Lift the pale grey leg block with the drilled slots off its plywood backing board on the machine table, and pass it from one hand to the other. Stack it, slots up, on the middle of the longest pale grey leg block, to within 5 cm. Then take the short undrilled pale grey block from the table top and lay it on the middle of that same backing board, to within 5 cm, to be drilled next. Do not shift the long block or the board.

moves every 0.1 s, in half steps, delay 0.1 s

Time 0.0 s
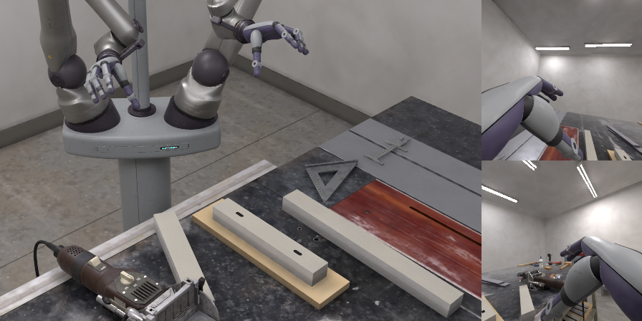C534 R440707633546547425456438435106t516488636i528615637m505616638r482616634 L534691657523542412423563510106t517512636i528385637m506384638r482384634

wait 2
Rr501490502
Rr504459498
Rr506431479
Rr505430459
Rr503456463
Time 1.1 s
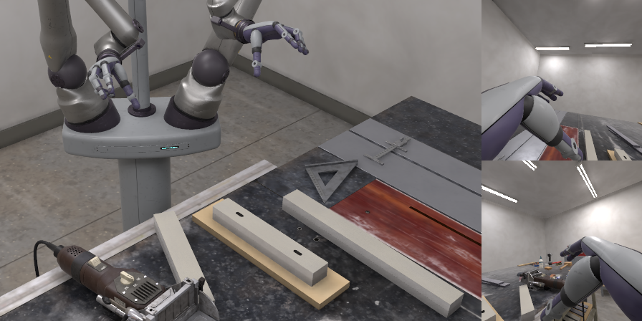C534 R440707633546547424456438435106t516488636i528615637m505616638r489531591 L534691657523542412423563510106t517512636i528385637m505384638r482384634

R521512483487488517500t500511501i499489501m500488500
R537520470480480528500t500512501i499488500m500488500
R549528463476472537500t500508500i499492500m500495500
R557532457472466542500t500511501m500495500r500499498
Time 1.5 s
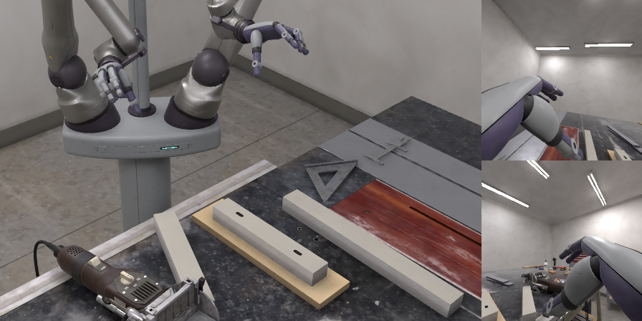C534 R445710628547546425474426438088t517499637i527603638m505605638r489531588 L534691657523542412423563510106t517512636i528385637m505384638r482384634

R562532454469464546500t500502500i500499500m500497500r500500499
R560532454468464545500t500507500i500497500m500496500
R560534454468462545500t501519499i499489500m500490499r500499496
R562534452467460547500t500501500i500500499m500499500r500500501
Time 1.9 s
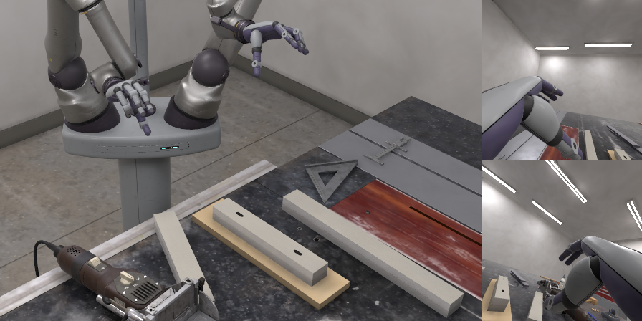C534 R459718618551546427517412456078t517506637i527600638m505601638r489530587 L534691657523542412423563510106t517512636i528385637m506384638r482384634

R564534451465458547500t500494500i500501500m500501500
R565534449465458547500
R565534449463458548500m500501500
R563534448463458548500
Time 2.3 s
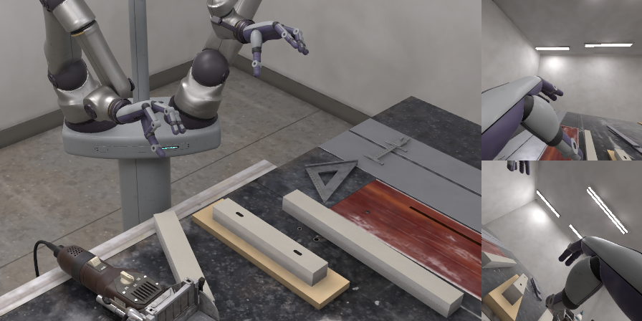C534 R473725608556546431556418490078t517505637i527599638m505600638r489530588 L534691657523542412423563510106t517512636i528385637m506384638r482384634

R563534448463458548500
R563532450463458546500
R563532450463460546500
R558532451466464545500
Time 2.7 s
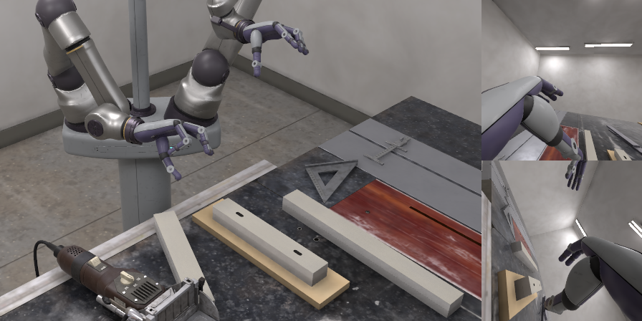C534 R488733598560548436578445532079t517504637i527599638m505600638r489530588 L534691657523542412423563510106t517512636i528385637m506384638r482384634

R553526456469468541500
R545522462472472536500
R542520465475476531500
R535516470481480524500
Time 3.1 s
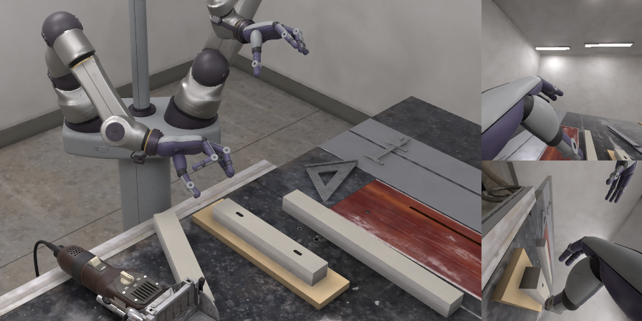C534 R499739589560551438578480559079t517504637i527599638m505600638r489530588 L534691657523542412423563510106t517512636i528385637m506384638r482384634

R528512478485484519500
R521510485488488515500
R515506489491492510500
R508504492494494507500
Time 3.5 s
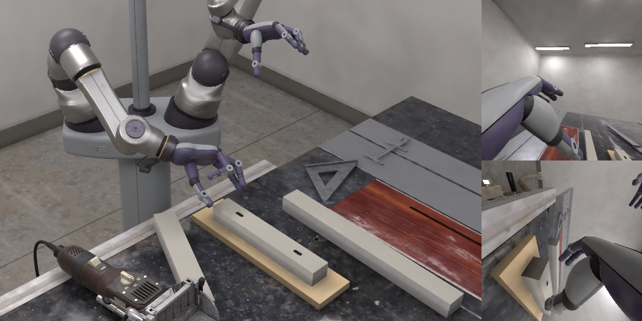C534 R504742585559553439573497568079t517504637i527599638m505600638r489530588 L534691657523542412423563510106t517512636i528385637m506384638r482384634

hold
hold
R502502501
R511516490
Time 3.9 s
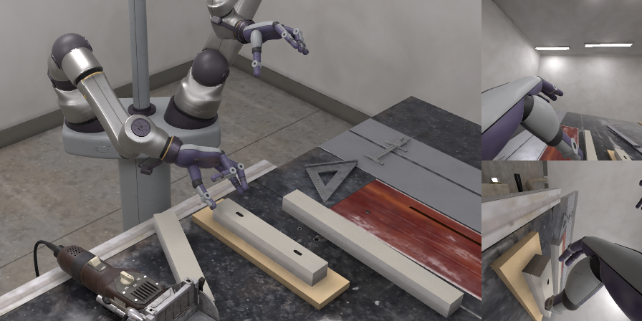C534 R505743584559553439572500570079t517504637i527599638m506600638r489530588 L534691657523542412423563510106t517512636i528385637m506384638r482384634

R520532480t500501500i500499500m500497500
R524542473t500503500i500497500m500495500
R524542473m500495500
R520536478499500498500t500503500i500497500m500495500
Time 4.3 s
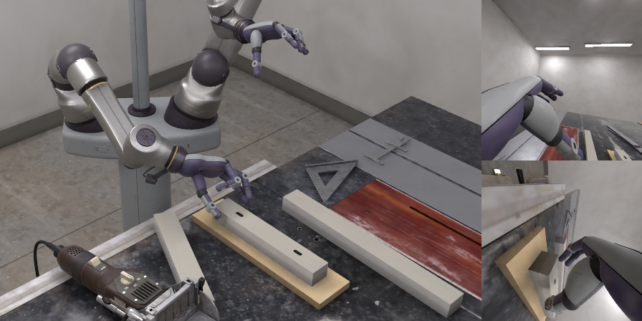C534 R509750580559553439572500570075t517505637i527597638m505596638r489530588 L534691657523542412423563510106t517512636i528385637m506384638r482384634

R515526483t500503500i500497500m500495500
R507514489i500497500m500495500
R503504497t500503500i500496500m500495500
Rt500503500m500495500
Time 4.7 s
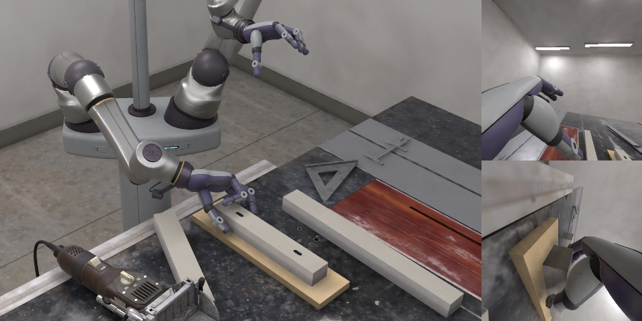C534 R512754577560552439572500570068t517508637i526594638m505591638r489530588 L534691657523542412423563510106t517512636i528385637m506384638r482384634

Rt500503500i500496500m500495500
Rt500503500i500496500m500495500
Rt500503500i500496500m500495500
Rt500504500i500495500m500495500
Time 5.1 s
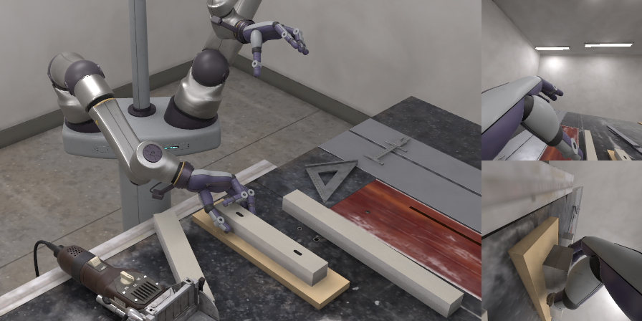C534 R512755577560552439572500570059t517511637i526589638m505585638r489530588 L534691657523542412423563510106t517512636i528385637m506384638r482384634

Rt500504500i500495500m500498500
Rt500504500i499494500m500501500
Rt500505500i499494500m500501500
Ri499494500
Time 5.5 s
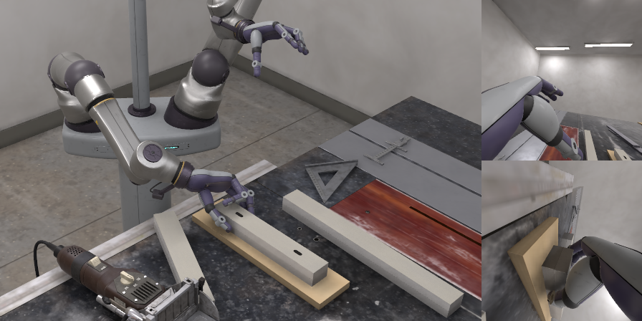C534 R512755577560552439572500570051t517516637i525583638m506583638r489530588 L534691657523542412423563510106t517512636i528385637m505384638r482384634

Rt500505500i499493500
Rt500505499i500496499m500497499
Rt501520496i499490497m500490497r500499496
Rt502534491i499483495m500483494r500498495
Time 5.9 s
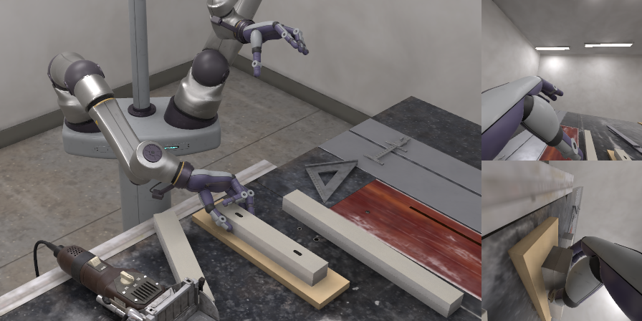C534 R512755577560552439572500570046t517518637i525580638m505581637r489530588 L534691656523542412423563510106t517512636i528385637m506384638r482384634

R497498505t503539488i498479494m500482493
R486496513t503539487i498478494m500481493r500499495
R477492523t503539488r500499495
R472490530i498477494r500499495
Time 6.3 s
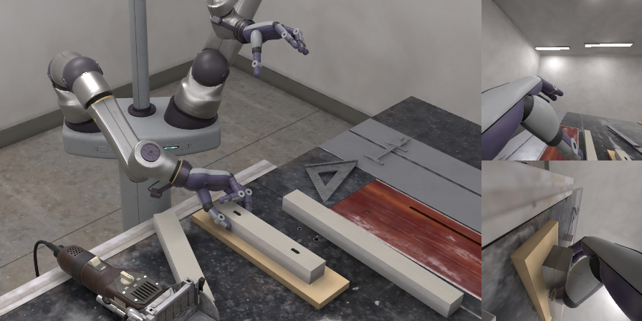C534 R510754579560552439572500570043t517520637i525580638m505581637r489528581 L534691656523542412423563510106t517512636i528385637m505384638r482384634

R471492532r500499495
R474494528r500499495
R480496522t502524495i499486497m500488497r500500498
R491494510t500504500i500498500m500498500r500500502
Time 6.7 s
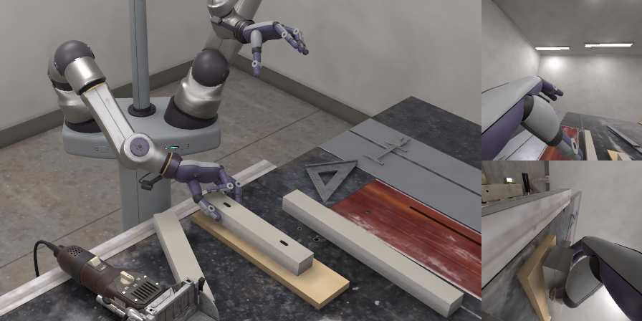C534 R504753585560552439572500570044t517520637i525580638m506580637r489527575 L534691657523542412423563510106t517512636i528385637m505384638r482384634

R498494501t500499500i500501500m500501500r500501504
Rt500499500i500502500m500502500
R503498495t500499500i500502500m500502500 L501502498502502501500t500496501i500504501m500504500r500505500
R515500483t500498500i500502500m500502500 L503504490504506501500t500490501i499510501m500510500r501510500
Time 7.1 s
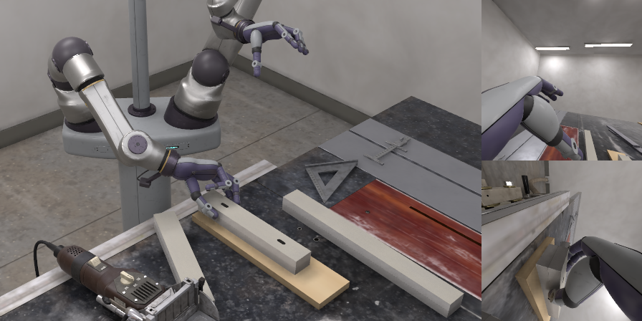C534 R504752585560552439572500570049t517517637i525583638m505583638r489528579 L534691656523542412423563510106t517511636i528386638m505385638r482385634

R525502474t499493500i501507500m500508500r500500503 L505506483506510500500t500489501i499513501m500512500r501512500
R531506467t499492500i501510500m500511500r500501506 L506508479509514498500t500489500i499511500m500512500r501512500
R529510468t499507500i499494500m500495500r500503509 L505510474511518497500t500494501i500502500m500501500r500505500
R523512477t500507500i500495500m500495500 L506512470514522495500t499500500m500501500r500501500
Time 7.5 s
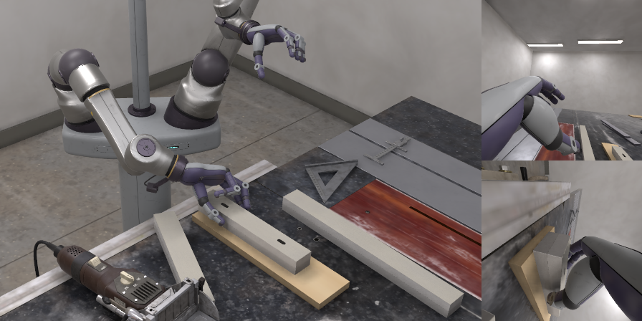C534 R510753579559553439572500570061t516512637i526589638m505590638r489529585 L534693652514548413425563522084t517498637i527399638m505398638r484398634

R514510485t500506500i500495500m500495500 L507512467516524496500t500499500i500499500m500501500r500502500
Rt500506500i500495500m500495500r500500501 L507512465518524494500t500484500i499509500m500507500r500502500
Rt500500499i499493500 L507514465520526493500t502468498i499519500m500511499
Ri500497500m500495500 L507512465520526495500t500501500i500500499m500502500
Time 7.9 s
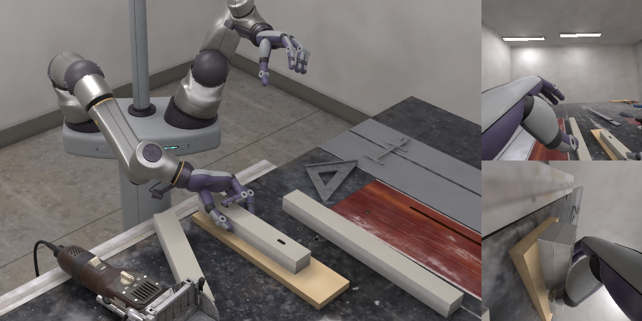C534 R512754577560552439572500570047t516518637i525582639m506582638r489531588 L535696644501559419434561544065t517485638i526405639m506402638r484400634

R501500498t501512498i500494498m500496498r500500498 L508512463521526497500t500510499i500497499m500499500r500502500
Rt502529494i499488497m500490496r500499495 L508514463520526501500t499519499i501491499m500496500r500501500
Rt504541488i498481495m500483494 L508516463519526505500t500508499m500498500r500499500
Rt504540488i498479495m500482494r500499495 L508516461520526511500t500503500i500499500r500499500
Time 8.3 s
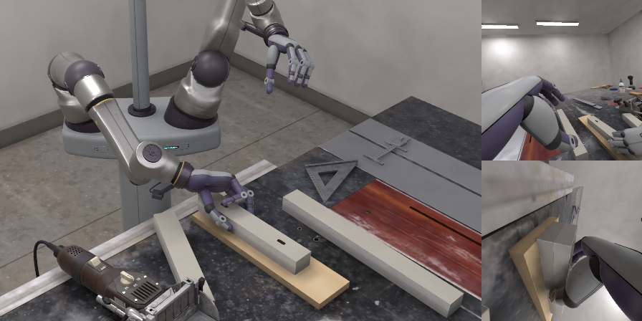C534 R512755577560552439572500570044t516520637i525581638m505581637r489530585 L536700637485570430444552565078t517496637i527401638m505401638r484401634

Rt504540487i498478494m500481493r500499495 L508514461519524515500
Rr500499495 L509514459519526515500
R500494500r500499495 L506514460518530511500
R500482500r500499495 L507516458516534508500
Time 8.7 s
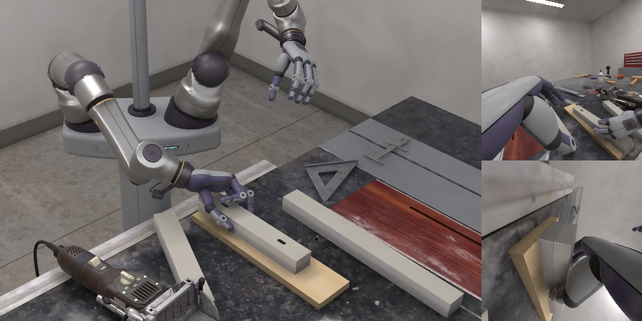C534 R512754577559552439572500570044t517521637i525581638m506581637r489529579 L538704629465577446455536582079t517496637i527401638m505401638r484400634

R499464502499500498500r500499495 L507516458515536504500
R500450506497498495500t503539487r500499495 L507516456516540500500
R501442519495492495500t502539487r500500495 L507516456517542498500
R507442535491484494500 L508518454516542496500
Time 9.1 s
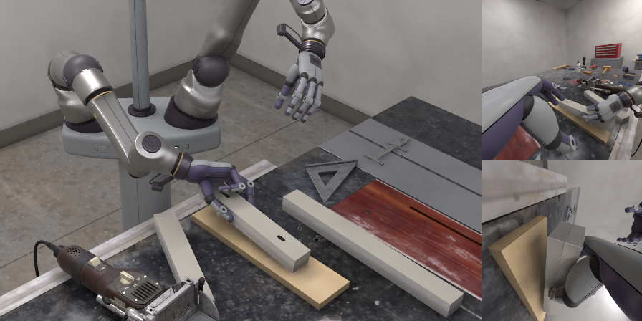C534 R512745579562550440570499572043t519521637i525581638m505581637r489528573 L539708620451582469481524595079t517496637i527401638m505401638r484400634

R513446553489476493500 L505518456516542496500
R517458569488466491500 L505518456515538498500
R517470577486460490500 L505516458513534499500
R518480575487462488500 L502514461511528499500
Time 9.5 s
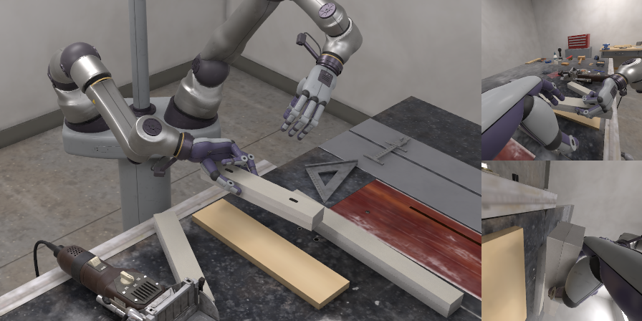C534 R516736594577541452551503586043t519521637i525581638m506581637r489528571 L540712612447585494510514599079t517496637i527401638m506401638r484400634

R516482566488466489500t499539487 L502512469509522498500
R514486557490470489500 L502510476504518499500
R511490544490476491500 L501508480502514499500
R509492535492482492500 L502506486502508499500
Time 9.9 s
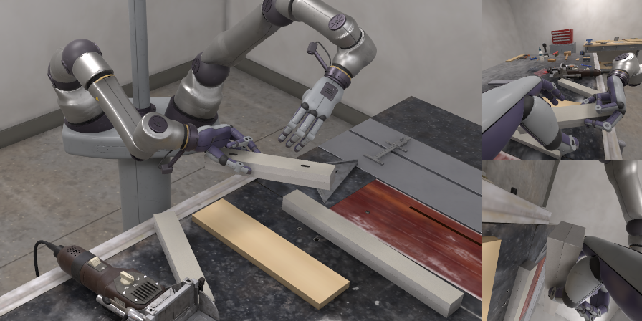C534 R519733607589532468532507595043t518521637i525581638m505581637r489528571 L541714607448586505525509597079t517496637i527401638m505401638r484400634

R504494524495488495500 L500504492502506499500
R501496511 L501500496
hold
R500498500501500498500 L500500500
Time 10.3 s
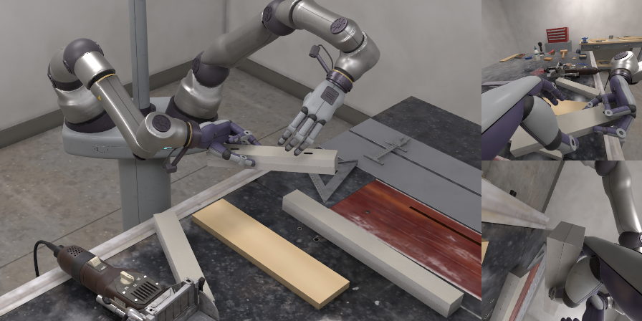C534 R520732610591530472527508596043t518521637i525581638m505581637r489528571 L541715606449586508527508596079t517496637i527401638m505401638r484400634

hold
hold
L490520499502500501500
Rt499539487 L482540497t500498500i500504500m500503500r500503500
L478548496501502498500t500496500i499506500m500505500r500505500
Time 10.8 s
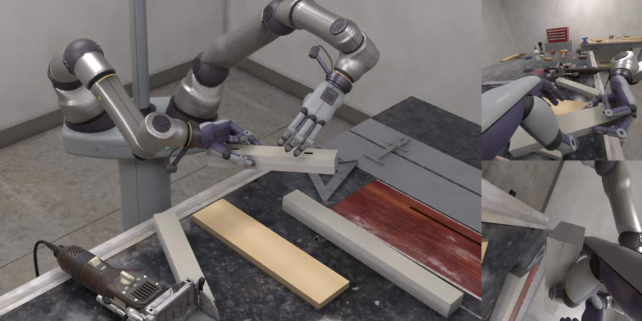C534 R520732610591530472527508596043t518521637i525581638m506581637r489528571 L539718606449586508527507596079t517496637i527401638m505401638r484400634

L478548498t500495500m500505500
L480542499501500498500t500496500i499506500m500505500r500505500
L486530498t500496500m500505500r500505500
L492516498501500498500t500496500
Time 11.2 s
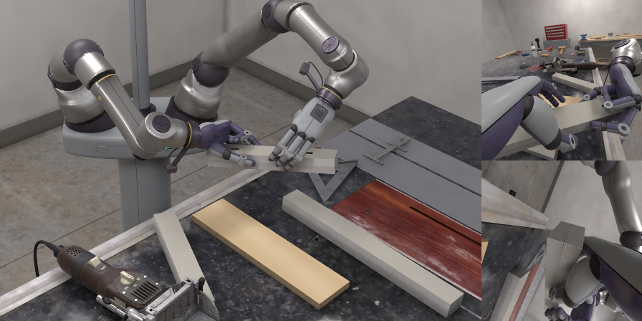C534 R520732610591530472527508596043t517521637i525581638m506581637r489528571 L535727605450586509528506596068t517492637i526408638m505407638r484406634

Lt500498500i500502500m500501500
Lt500488499i499507499m500503499
Rt498539487m500481493 Lt500496500i500503500m500503500r500503500
Lt500496500i500505500m500505500r500505500
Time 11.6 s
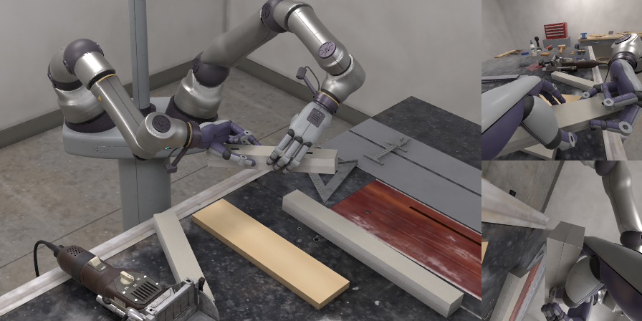C534 R520732610591530472527508596043t517521637i525581638m506581637r489528571 L534729605450586509528506596056t517485637i526413637m506410637r485409634

Lt500497500i500504500m500504500
Li500504500m500505500r500505500
Lt500496500i500504500m500505500r500505500
Lt500501500i500499500r500505500
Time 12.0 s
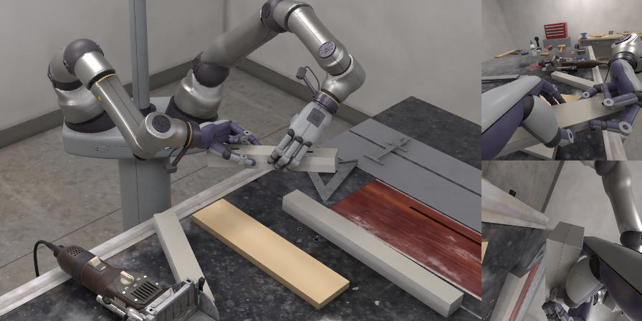C534 R520732610591530472527508596043t516521637i525581638m506581638r489528571 L534729605450586509528506596049t517482637i525417638m505416637r485414634

Lm500504500r500505500
Lt501487498i499507499m500503499r500505500
Lt502471493i499516497m500506498r500504499
Lt503459488i498522495m500510497r500506499
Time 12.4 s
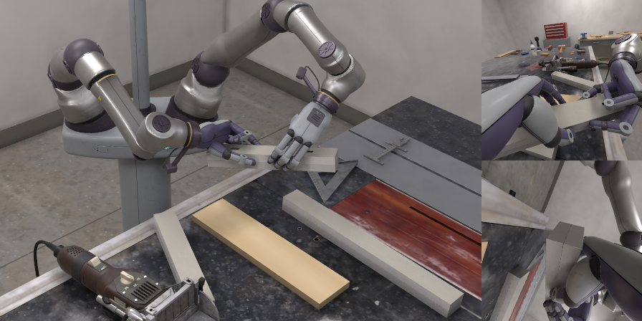C534 R520732610591530472527508596043t516521637i525581638m505581638r489528571 L534729605450586509528506596045t517480636i525419637m505418637r485419634

Lt503461488
Lt503461488i498522495m500512497
hold
Li498522494
Lr500507498
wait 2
Rt500529492i499483496m500485495
Rt500510498i500494499m500495498
R500494500t500499500i500501500m500501500
Rt500499500i500501500m500501500
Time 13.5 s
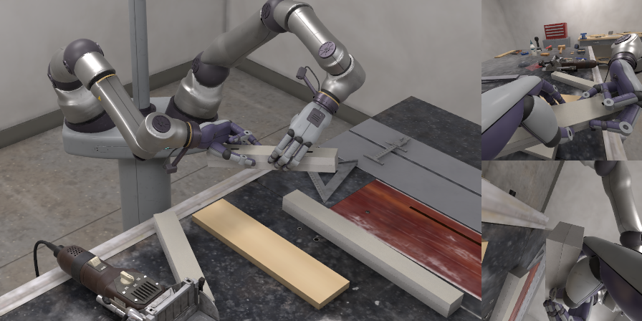C534 R520732610591530472527508596046t517520637i525582638m506582638r489528571 L534729605450586509528506596044t517480637i525420638m505419638r486419634

R498496499t499499500i500502500m500502500
R488490505t499498500i500502500m500502500 L505500497500494500500
R475476508500502500500t500494500i500505500m500506500r500500503 L510500494499486502500
R459464508502506501500t500489500i501510500m500510500r500501509 L513500491499478502500
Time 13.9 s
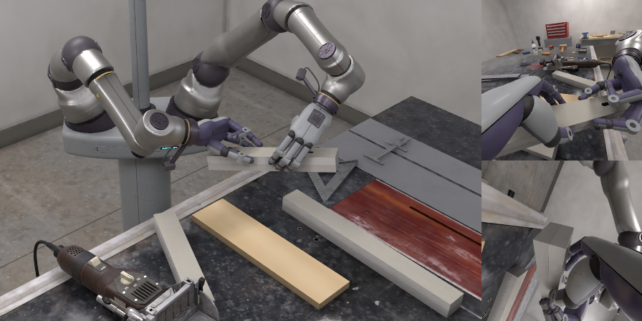C534 R518728611591529471528508596053t516516637i526585638m505585638r489528571 L535730604450586507523506597044t517480637i525420638m506419638r486419634

R444464500503510503500t501485500i501514500m500515500r500501512 L518500488498472501500
R435478481505518503500t500489500r500502512 L522502485498466501500
R431498462509528504500t500495500i501507500m500506500r500502509 L527504482497460503500r500505499
R436516444513538507500 L528506480499452504500
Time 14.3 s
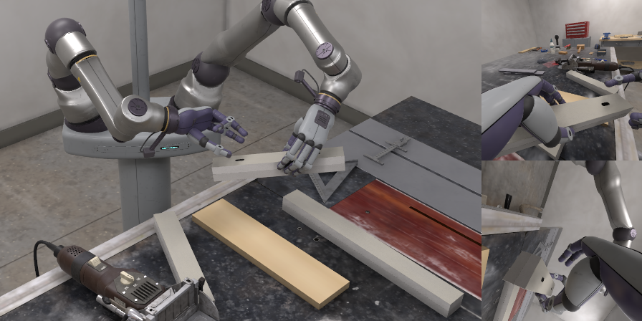C534 R504724606586533460541505591080t516503637i527598638m506600638r489530585 L540731600448585493499507600044t517480637i525420638m505419638r486419634

R442528437513542507500r500501503 L530506479501448502500
R447538433513542507500 L529506477502448501500
R450542431510542509500 L526504478504452499500
R451542427510544509500 L524502479504458501500
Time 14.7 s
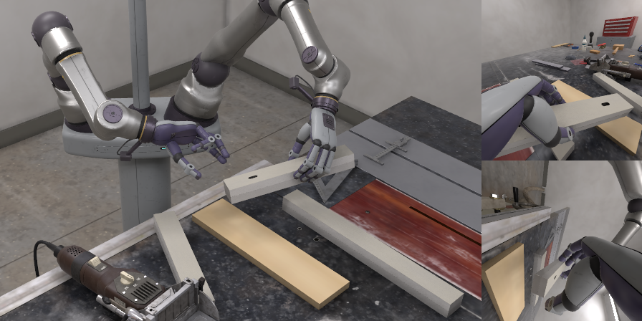C534 R492732591568541439567500575080t516503637i527600638m505600638r489531588 L547733595453585476461505592044t517480637i525420638m506419638r486419634

R453540428513544507500 L520500480503466503500
R456540433513542507500 L519500482505472503500
R457538435510540509500 L517500482507474504500
R463532443509534506500 L517500484507476504500
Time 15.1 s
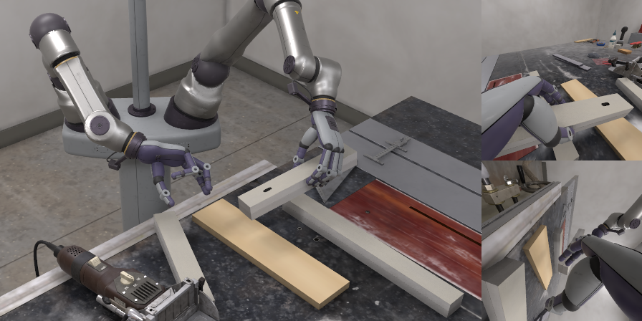C534 R481741575544551426586499550080t516503637i527600638m505599638r489531588 L551734591457585470441500581044t517480637i525420638m505419638r486419634

R469528451507530506500 L516500486507476504500
R479520463505522505500 L516502486505476503500
R484514473503516503500 L517502484505474503500
R491506487 L516500486503474503500
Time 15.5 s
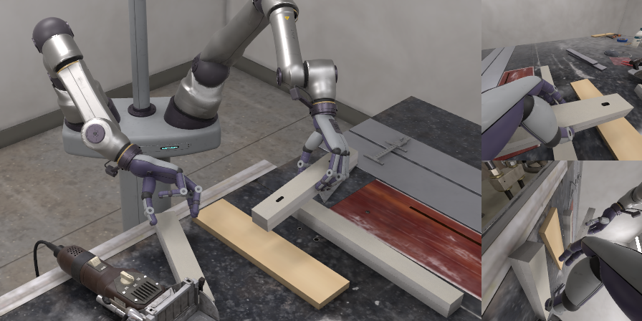C534 R475746566529555422594499535080t516503637i527600638m505599638r489531588 L555735587461586467428494569044t517480637i525420638m505419638r486419634

L516500486501474502500
R500498500 L514502485501474502500
L514504485501472502500
L514502487500470500500
